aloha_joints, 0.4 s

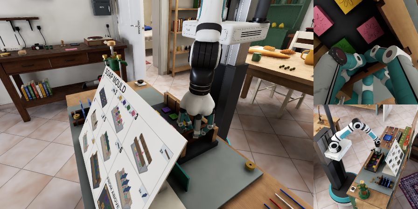R joints -43 54 95 0 30 -47, 467 376 84, 1 0 -100, 0 100 0, 17, tips 0 -12 143, 14 -9 145, 7 17 146, -8 17 146, -14 -9 145. Torso joints 781. Base. Camera 782 674 441, -43 -74 -52, -86 50 0
[-0.746, 0.942, 1.663, -0.008, 0.524, -0.819, 0.10, 0.000, -0.012, 0.143, 0.014, -0.009, 0.145, 0.007, 0.017, 0.146, -0.008, 0.017, 0.146, -0.014, -0.009, 0.145, 0.781, 0.000, 0.000, 0.000]

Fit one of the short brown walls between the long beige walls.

[-0.743, 0.940, 1.671, -0.009, 0.518, -0.820, 0.31, 0.000, -0.029, 0.146, 0.029, -0.010, 0.146, 0.021, 0.028, 0.145, -0.021, 0.028, 0.145, -0.029, -0.010, 0.146, 0.781, 0.000, 0.000, 0.000]
